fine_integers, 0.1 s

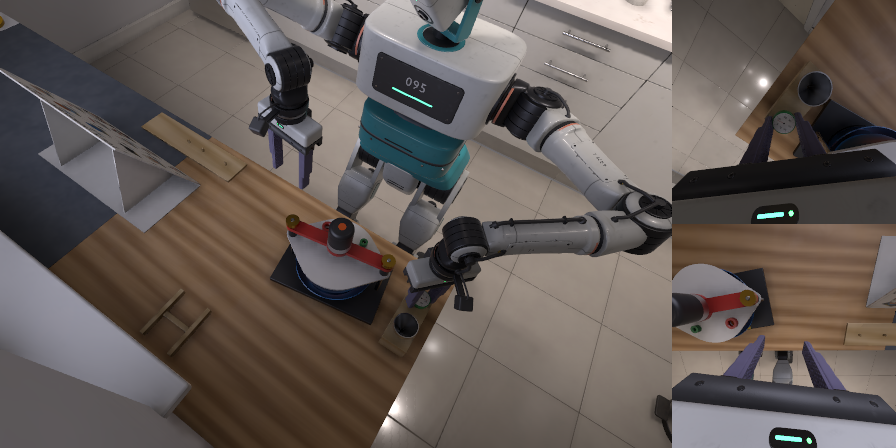R 410 -140 997, 0 0 -100, -15 -99 0, 70. L 448 240 880, 0 0 -100, 73 -69 0, 40. Base. Camera 841 196 1647, -49 -23 -84, -54 83 8
41021,-13983,99710,31313,-2384,65,7031,44827,23989,87959,-28812,-12431,8,4006,0,0,0

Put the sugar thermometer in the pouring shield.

40995,-13978,99754,31321,-2385,73,7031,44743,23781,92455,-28887,-12240,23,3007,-5,6,4
